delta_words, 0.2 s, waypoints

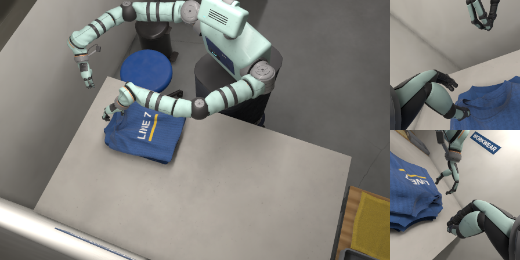R -498 1354 799, 4 97 -25, 16 -26 -95, 0, tips 12 35 104, 18 42 105, 3 41 105. L -381 1375 652, -1 100 -1, 96 1 29, 50, tips 13 -8 105, 18 -71 105, 3 -71 105. Base. Camera 1546, -1 92 39, 100 2 0

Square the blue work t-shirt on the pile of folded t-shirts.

R right 0t500504499i499497500m500499500 L left 4 down 4 near 13 cw 5 tipleft 2 close 8t500495500i500505500m500505500 B500500500
